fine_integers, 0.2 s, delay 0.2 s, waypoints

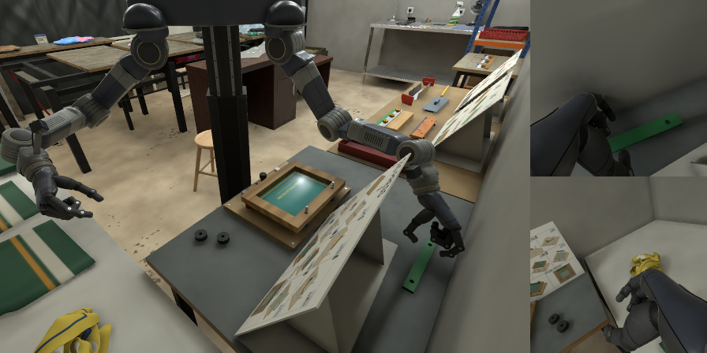R 511 -301 141, 0 82 -57, 100 0 0, 25, tips 15 19 124, 15 74 125, 7 44 74, -10 40 66, -22 39 60. L 624 487 33, 30 -32 -90, -73 -69 0, 31, tips 16 -15 109, 16 -78 110, 6 -43 74, -10 -40 66, -21 -39 59. Base. Camera 1029 70 561, -82 6 -58, 8 100 -1
51124,-30076,14094,-16428,-16441,-8578,2486,1510,1929,12425,1543,7445,12514,653,4385,7381,-1023,4005,6569,-2158,3902,5991,62407,48747,3297,26577,-11465,6131,3090,1558,-1492,10943,1552,-7837,11040,629,-4326,7402,-952,-4002,6632,-2135,-3919,5931,0,0,0

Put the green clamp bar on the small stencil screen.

51148,-30063,14084,-16418,-16432,-8585,2372,1519,1931,12427,1549,7415,12510,654,4398,7364,-1030,4096,6514,-2131,3905,5993,64075,47138,2495,27150,-11309,5350,2852,1653,-1917,10652,1656,-7447,10810,630,-4327,7413,-1010,-4000,6508,-2104,-3864,5907,-24,-7,1
